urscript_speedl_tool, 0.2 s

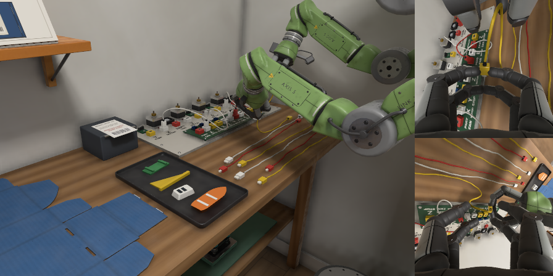R 207 259 998, -42 85 -32, -27 -45 -85, 49, tips 19 -31 146, 18 33 146, -18 21 147, -18 -18 146. L 140 324 965, 6 68 73, 74 46 -49, 10, tips 18 13 130, 18 -13 130, -18 -6 129, -18 6 130. Base. Camera 416, 1 41 91, 100 -1 0

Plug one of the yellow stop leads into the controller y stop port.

speedl(in_tool([0.002, 0.001, 0.019, 0.00, 0.00, 0.00]), a=5) # right
rq_move(157) # right
set_thumb([0.000, 0.000, 0.000]) # right
set_index([0.000, 0.000, 0.000]) # right
set_middle([0.000, 0.000, 0.000]) # right
set_ring([0.000, 0.000, 0.000]) # right
speedl(in_tool([0.053, 0.011, 0.067, 0.11, 0.26, -0.04]), a=5) # left
rq_move(255) # left
set_thumb([0.000, 0.000, 0.000]) # left
set_index([0.000, 0.000, 0.000]) # left
set_middle([0.000, 0.000, 0.000]) # left
set_ring([0.000, 0.000, 0.000]) # left
set_base([0.000, 0.000, 0.00])
